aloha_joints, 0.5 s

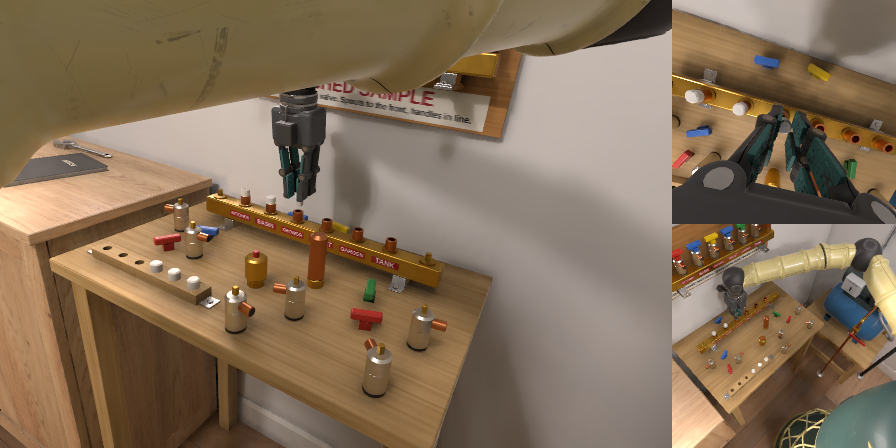R joints 101 12 76 90 95 75 -120, 764 154 884, 12 3 -99, 28 -96 0, 16. Torso joints 561. Camera 283 -379 1131, 68 61 -40, 70 -71 9
[1.767, 0.217, 1.327, 1.564, 1.657, 1.316, -2.095, 0.14, 0.561]

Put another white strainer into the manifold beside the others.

[1.762, 0.216, 1.331, 1.565, 1.652, 1.319, -2.091, 0.08, 0.560]
